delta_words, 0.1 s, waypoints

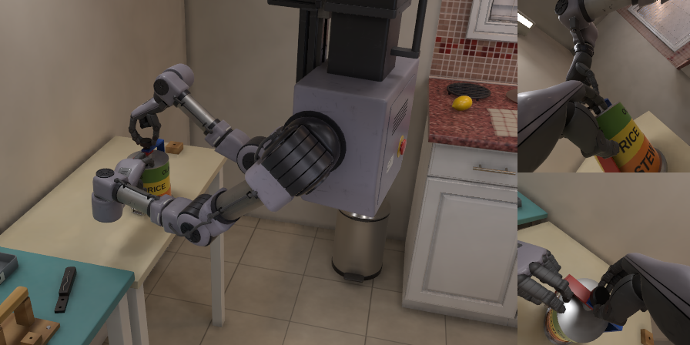R -318 720 1519, 0 100 -1, -96 0 27, 28, tips 13 25 124, 22 68 125, 5 67 124, -11 40 60, -27 38 54. L -309 800 1441, 17 60 78, -12 80 -58, 60, tips 14 -9 125, 24 -84 126, 5 -84 125, -11 -40 66, -27 -37 60. Base. Camera 932, 1 48 88, 100 -2 0

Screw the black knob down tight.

R left 2 down 1 cw 52 close 14t505527491i499486496m500487495r500501497l500502497 L right 1 down 3 tipaway 0 close 3t500500500i500500500m500505500r500500499l500500499 B500499500
